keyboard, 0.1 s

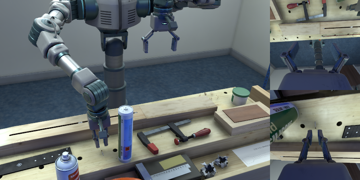R -101 676 755, 4 100 6, -95 6 -29, 18. L 103 390 932, 0 100 -3, -97 0 -25, 96. Base. Camera 722, 2 51 86, 100 -3 0

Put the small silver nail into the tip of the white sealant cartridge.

R> f7 k1 q1
